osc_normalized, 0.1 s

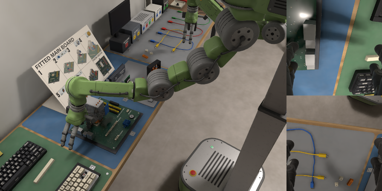R 481 -235 159, 0 0 -100, -34 94 0, 126, tips 18 -74 147, 18 74 147, -18 74 147, -18 -74 147. L 510 623 63, 8 21 -97, -31 93 18, 125, tips 19 74 146, 18 -67 149, -18 -74 146, -18 73 147. Base. Camera -149 957 930, 46 -56 -69, -78 -63 -2

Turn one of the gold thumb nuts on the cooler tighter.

[-0.006, -0.003, 0.002, 0.001, -0.004, 0.000, -1.00, 0.000, 0.000, 0.000, 0.000, 0.000, 0.000, 0.000, 0.000, 0.000, 0.000, 0.000, 0.000, 0.031, 0.065, 0.010, 0.000, 0.000, 0.000, -1.00, 0.000, 0.000, 0.000, 0.000, 0.000, 0.000, 0.000, 0.000, 0.000, 0.000, 0.000, 0.000, -0.004, -0.001, 0.000]
